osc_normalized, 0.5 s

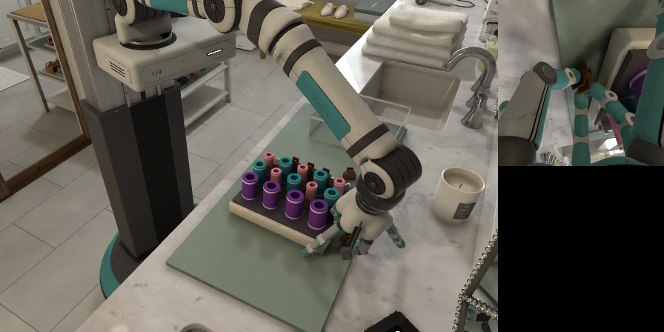R 712 37 44, -26 20 -95, -76 56 32, 15, tips 0 -15 146, 104 -33 137, 10 13 145, -9 13 146, -99 -32 141. Base. Camera 970 -501 672, -57 54 -62, 69 73 0

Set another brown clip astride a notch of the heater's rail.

[-0.034, 0.029, 0.527, -0.114, 0.027, -0.283, 1.00, 0.000, 0.000, 0.000, -0.061, 0.018, 0.034, 0.000, 0.000, 0.000, 0.000, 0.000, 0.000, 0.021, 0.006, 0.009, 0.000, 0.000, 0.000]
